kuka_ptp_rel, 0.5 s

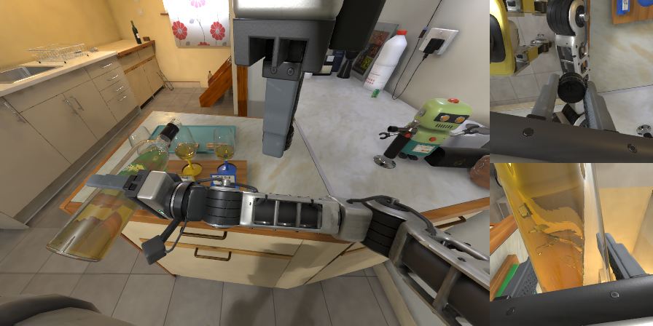R joints 58 0 -88 105 20 -15 -63, 251 291 158, -4 100 -3, -20 2 98, 73. L joints 138 18 -92 105 -42 91 166, 272 11 309, 0 0 -100, 98 -18 0, 31. Torso joints 479. Base. Head 12 44. Camera 121 17 406, 71 14 -69, 20 -98 0

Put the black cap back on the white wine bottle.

R: PTP_REL {A1 2.94, A2 10.28, A3 -0.50, A4 7.30, A5 -7.10, A6 -2.03, A7 -5.41}
R: GRIP(62.3)
L: PTP_REL {A1 0.01, A2 0.07, A3 0.01, A4 0.07, A5 0.01, A6 -0.01, A7 0.01}
L: GRIP(20.8)
